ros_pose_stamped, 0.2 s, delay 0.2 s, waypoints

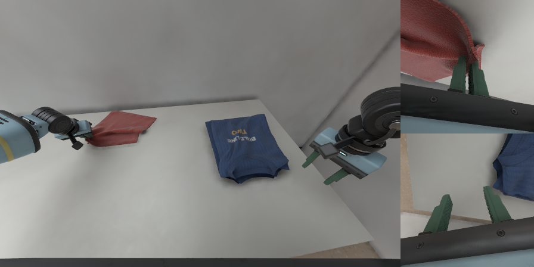R 387 -334 963, 0 1 -100, 84 54 0, 50. L 639 535 843, 47 20 -86, -40 92 0, 6. Base. Head 0 46. Camera 193 0 1318, 70 0 -72, 0 -100 0
right_pose: {position: {x: 0.3872, y: -0.3336, z: 0.9634}, orientation: {x: -0.482, y: -0.876, z: -0.003, w: 0.003}}
right_gripper: {position: 0.0502}
left_pose: {position: {x: 0.6391, y: 0.5348, z: 0.8428}, orientation: {x: -0.197, y: 0.944, z: 0.053, w: 0.259}}
left_gripper: {position: 0.0064}
base: {forward: 0.0000, left: 0.0000, turn_left: 0.000}
head: {pan: 0.001, tilt: 0.798}

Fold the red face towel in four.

right_pose: {position: {x: 0.3870, y: -0.3340, z: 0.9631}, orientation: {x: -0.486, y: -0.874, z: -0.003, w: 0.002}}
left_pose: {position: {x: 0.6393, y: 0.5350, z: 0.8430}, orientation: {x: -0.197, y: 0.944, z: 0.052, w: 0.259}}
left_gripper: {position: 0.0075}
base: {forward: -0.0640, left: 0.0551, turn_left: 0.082}
head: {pan: 0.001, tilt: 0.799}
